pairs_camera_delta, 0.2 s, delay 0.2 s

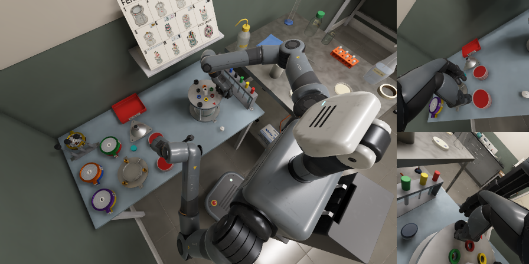R 141 -224 1031, 1 40 92, 77 58 -25, 45, tips 13 11 124, 26 73 125, 6 73 125, -13 40 67. L -151 79 841, 1 40 91, 79 56 -25, 37, tips 17 -20 124, 26 -73 125, 6 -73 125, -13 -40 66. Base. Camera 1043, -2 -40 -92

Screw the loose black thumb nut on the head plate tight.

R: position x=+22 y=+33 z=-14 rotation rx=+0.1 ry=+0.3 rz=+0.0 grip=-14 thumb thumb_x=+6 thumb_y=+15 thumb_z=-1 index index_x=+0 index_y=+0 index_z=+0 middle middle_x=+0 middle_y=+0 middle_z=+0 ring ring_x=+0 ring_y=+0 ring_z=+0 | L: position x=+1 y=-1 z=+0 rotation rx=+0.0 ry=-0.1 rz=+0.0 grip=+1 thumb thumb_x=+0 thumb_y=+0 thumb_z=+0 index index_x=+0 index_y=+0 index_z=+0 middle middle_x=+0 middle_y=+0 middle_z=+0 ring ring_x=+0 ring_y=+0 ring_z=+0 | base forward=+0 left=+0 turn_left=-0.2
